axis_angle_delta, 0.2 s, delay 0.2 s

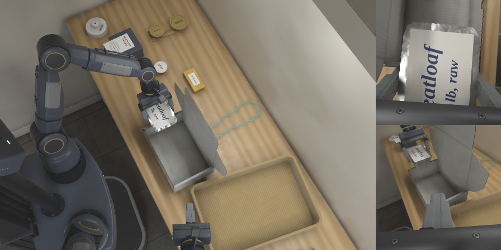R 420 -243 301, 30 84 -46, 94 -34 0, 0. L 466 163 128, 4 -41 -91, -100 -10 0, 98. Base. Camera 305 -428 1571, 16 33 -93, 92 -38 2

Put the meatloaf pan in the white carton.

right position: 0.0 0.0 0.0; gripper: 0.0
left position: 1.6 -9.4 0.2; rotation: -0.78 -0.63 -0.05 0.2; gripper: 9.4
base: 0.0 0.0 0.0
